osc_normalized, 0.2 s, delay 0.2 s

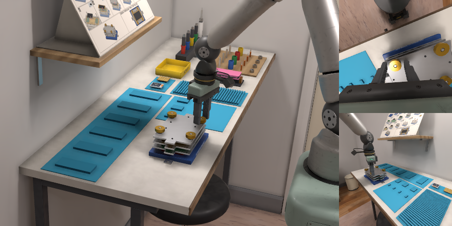R 452 -134 81, 0 0 -100, 28 96 0, 41. Camera 67 1387 839, 28 -86 -43, -94 -33 5

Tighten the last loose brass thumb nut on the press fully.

[0.001, 0.003, 0.003, 0.000, 0.000, 0.000, 0.26]
